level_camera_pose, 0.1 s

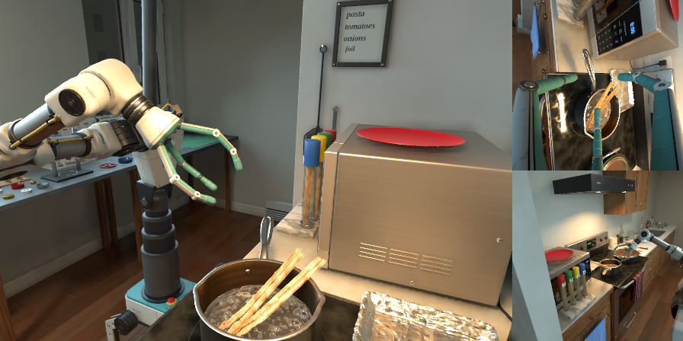R -72 226 647, 72 70 3, 42 -40 -81, 90, tips 0 -51 200, 44 26 199, -44 25 199. Base. Camera 1384, 0 29 96, 100 -2 0
R482556412572570503542460419090t500500500i500500500m500500500 B500500500

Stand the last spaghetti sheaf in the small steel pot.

done
